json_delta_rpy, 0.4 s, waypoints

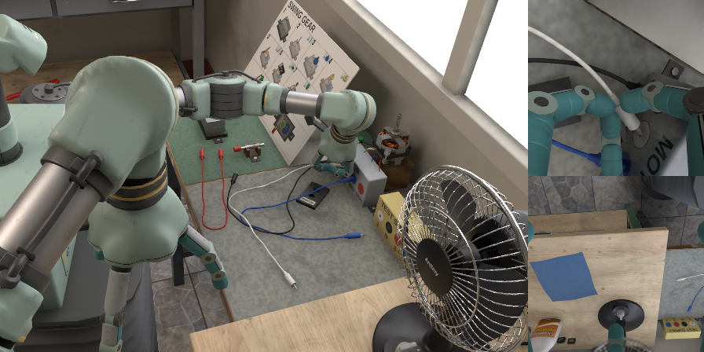R 259 -301 396, -1 0 -100, 34 94 0, 142, tips 0 -82 147, 71 41 147, -71 41 147. L 641 331 40, 0 35 -94, 28 90 33, 4, tips 0 12 132, 5 -6 132, -5 -8 132. Camera 314 -678 881, 13 75 -65, 99 -11 7

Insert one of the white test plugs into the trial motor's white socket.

{"right": {"position": {"x": -0.3, "y": 0.1, "z": 0.1}}, "left": {"position": {"x": 5.4, "y": -0.5, "z": -4.4}, "rotation": {"roll": 0.1, "pitch": 0.0, "yaw": 0.0}, "grip": 0.07, "thumb": {"thumb_x": 0.0, "thumb_y": -18.2, "thumb_z": -13.1}, "index": {"index_x": -21.0, "index_y": 14.9, "index_z": -22.1}, "middle": {"middle_x": 18.0, "middle_y": 15.9, "middle_z": -21.1}}}
